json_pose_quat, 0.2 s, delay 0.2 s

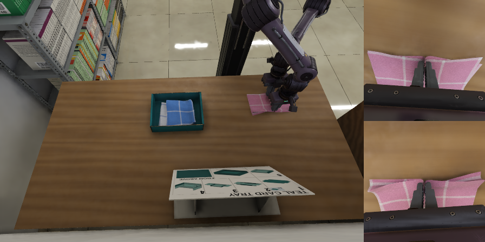R 463 11 20, -4 0 -100, -5 -100 0, 3. L 370 17 19, 17 -1 -99, 6 100 0, 3. Base. Camera 907 -510 871, -47 5 -88, 15 99 -2
{"right": {"position": [0.463, 0.011, 0.020], "rotation": [0.000, -0.999, 0.027, 0.018], "gripper": 0.003}, "left": {"position": [0.370, 0.017, 0.019], "rotation": [0.086, 0.029, 0.996, -0.002], "gripper": 0.003}, "base": [0.000, 0.000, 0.000]}

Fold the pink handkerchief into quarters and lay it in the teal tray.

{"right": {"position": [0.463, 0.010, 0.072], "rotation": [0.001, -0.999, 0.027, 0.018]}, "left": {"position": [0.370, 0.018, 0.070]}}
